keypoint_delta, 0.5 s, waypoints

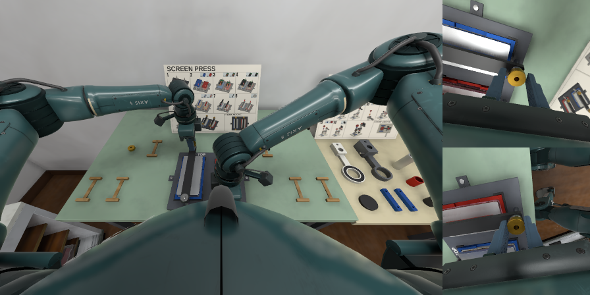R 18 432 174, 0 100 0, 5 0 -100, 28. L -113 431 382, 0 100 0, -5 0 100, 36. Base. Head 0 50. Camera 522, 0 77 64, 100 0 0

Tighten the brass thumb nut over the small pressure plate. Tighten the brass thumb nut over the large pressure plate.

R499500499534500479469500524 L500500499514499484486499519 B500500500 E499500
